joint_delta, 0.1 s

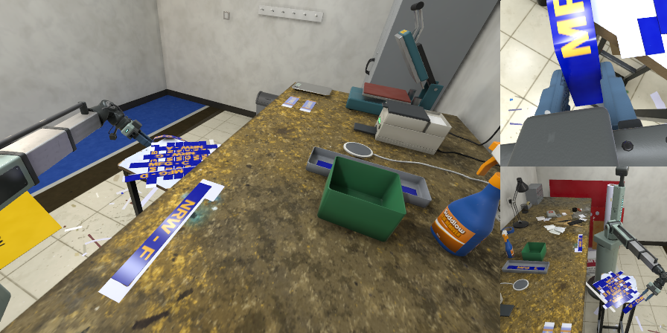R joints 22 87 151 152 -45 -86 73, 746 -441 808, -23 -67 -70, -97 12 21, 34. Camera -271 -502 1385, 74 -34 -58, -36 -93 10

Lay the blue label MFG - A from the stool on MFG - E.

R501538499499500474473494
